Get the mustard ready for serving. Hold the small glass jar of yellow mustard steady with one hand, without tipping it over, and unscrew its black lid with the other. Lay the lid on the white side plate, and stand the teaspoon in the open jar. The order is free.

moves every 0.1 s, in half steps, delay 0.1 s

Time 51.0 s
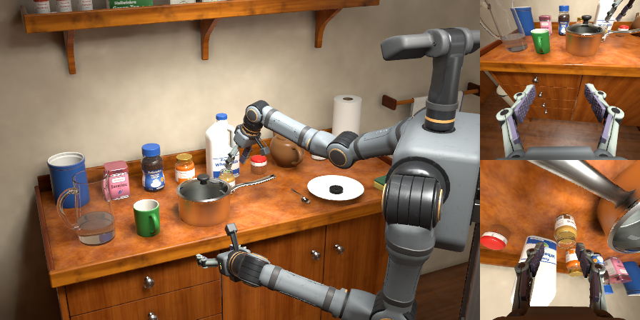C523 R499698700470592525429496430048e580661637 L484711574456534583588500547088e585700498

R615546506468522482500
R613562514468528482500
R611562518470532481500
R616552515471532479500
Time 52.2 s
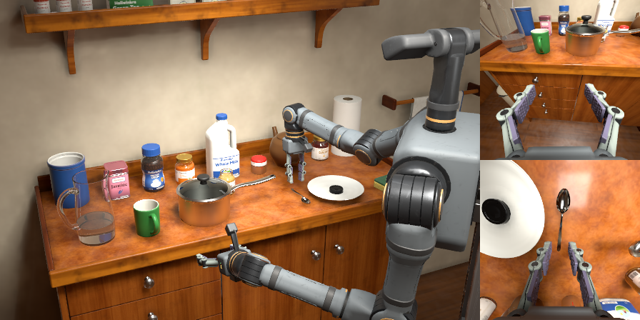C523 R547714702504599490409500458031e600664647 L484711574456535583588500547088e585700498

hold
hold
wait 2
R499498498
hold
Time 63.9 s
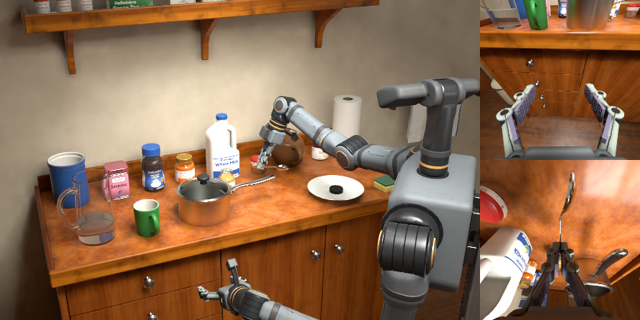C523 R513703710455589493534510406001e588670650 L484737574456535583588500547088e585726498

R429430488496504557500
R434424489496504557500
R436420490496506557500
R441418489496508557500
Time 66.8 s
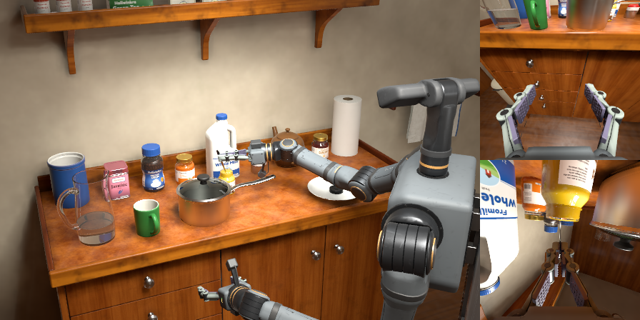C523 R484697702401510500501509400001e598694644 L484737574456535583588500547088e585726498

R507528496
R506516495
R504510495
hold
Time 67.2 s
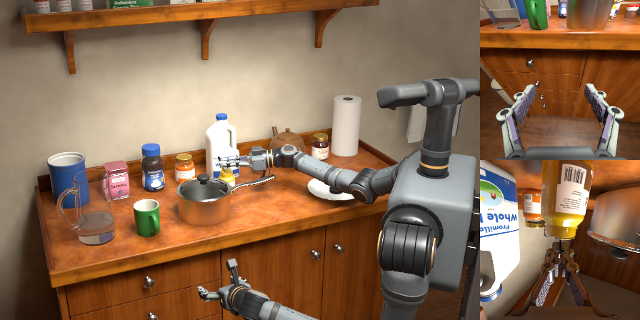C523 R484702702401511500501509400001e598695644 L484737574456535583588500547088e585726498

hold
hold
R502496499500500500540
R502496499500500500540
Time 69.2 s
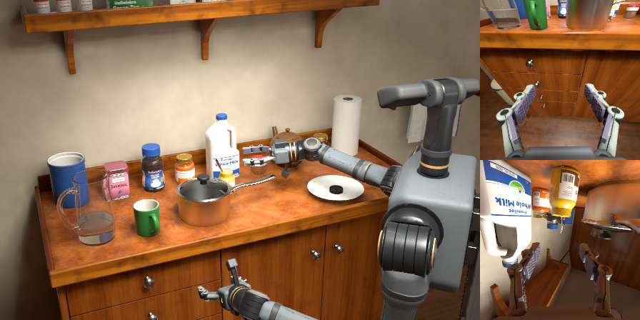C523 R508693702401511500501508400080e629692651 L484737574456534583588500547088e585726498

R551478496
R528486498
hold
hold
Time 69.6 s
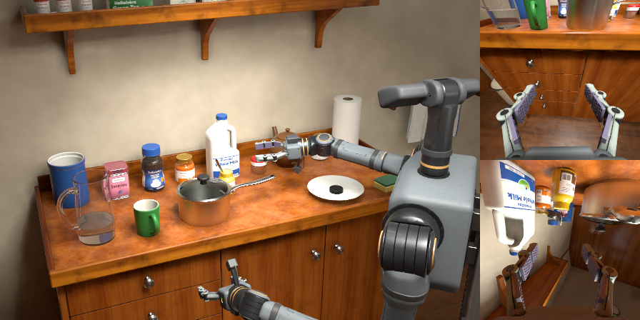C523 R515690702401511500501508400080e637686654 L484737574456534583588500547088e584726498

R503498497
hold
hold
hold
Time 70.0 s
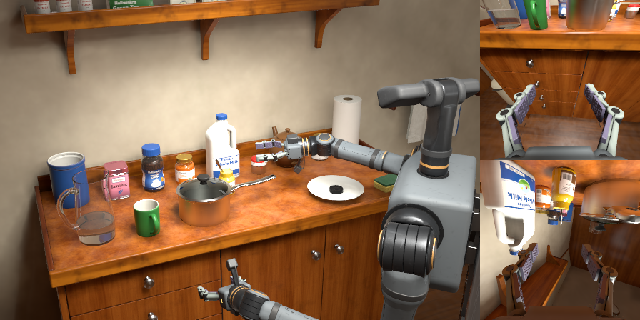C523 R515690702401511500501508400080e637685654 L484737574456534583588500547088e585726498

hold
hold
hold
hold
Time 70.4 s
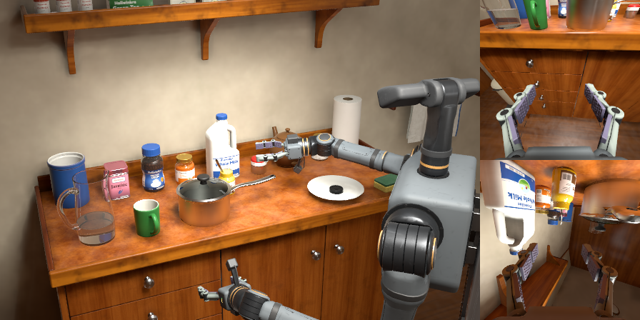C523 R515690702401511500501508400080e637685654 L484737574456535583588500547088e585726498

hold
hold
hold
hold
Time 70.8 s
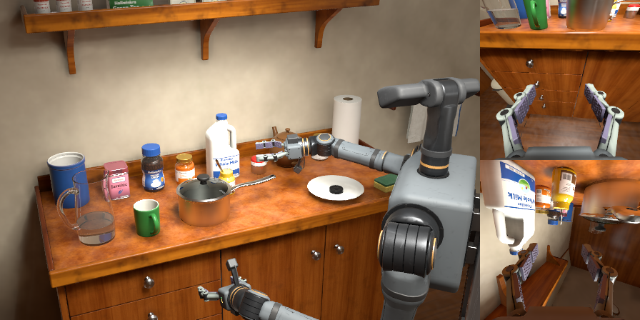C523 R515690702401511500501508400080e637685654 L484737574456535583588500547088e585726498

hold
hold
hold
hold
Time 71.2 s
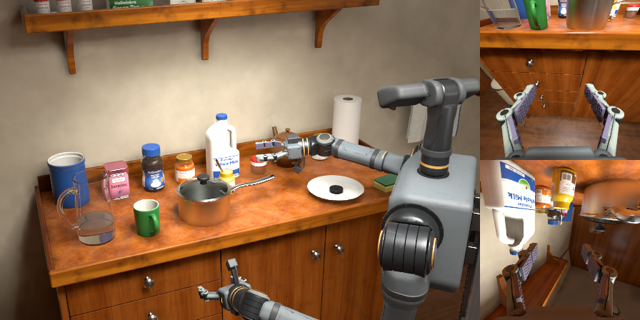C523 R515690702401511500501508400080e637685654 L484737574456535583588500547088e585726498

done
